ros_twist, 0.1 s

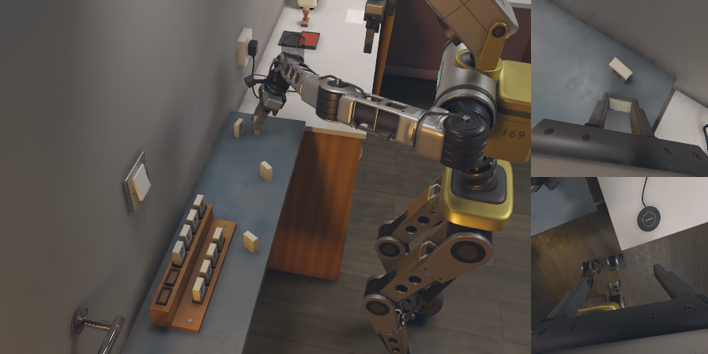R 300 -220 281, 0 0 -100, 0 -100 0, 110. L 584 -68 35, 39 17 -91, 39 -92 0, 32. Camera 171 1117 983, 22 -70 -68, -95 -31 1

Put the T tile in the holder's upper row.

right_twist: {linear: {x: 0.000, y: 0.000, z: 0.000}, angular: {x: 0.00, y: 0.00, z: 0.00}}
right_gripper: {position: 0.110}
left_twist: {linear: {x: -0.005, y: 0.007, z: 0.016}, angular: {x: 0.00, y: 0.00, z: 0.00}}
left_gripper: {position: 0.023}
